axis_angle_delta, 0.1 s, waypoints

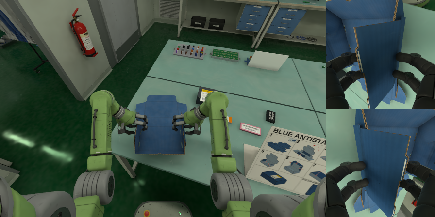R 479 -88 964, 1 49 -87, 0 87 49, 49, tips 18 -33 131, 18 32 131, -18 32 130, -18 -31 130. L 480 121 964, -1 -48 -88, 1 88 -48, 49, tips 19 33 131, 18 -32 131, -18 -32 131, -18 31 130. Base. Head 0 52. Camera 108 0 1607, 62 0 -79, 0 -100 0

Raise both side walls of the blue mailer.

right position: 0.0 0.2 0.0; rotation: -1.00 0.06 0.00 1.0; gripper: 4.8; thumb: 0.0 0.1 0.0; index: 0.0 0.0 0.0; middle: 0.0 0.0 0.0; ring: 0.0 0.0 0.0
left position: 0.0 -0.2 -0.1; rotation: 1.00 0.06 0.00 1.0; gripper: 4.8; thumb: -0.1 -0.2 -0.1; index: 0.0 0.0 0.0; middle: 0.0 0.0 0.0; ring: 0.0 -0.1 0.0
base: 0.0 0.0 0.0
head: 0.1 0.0
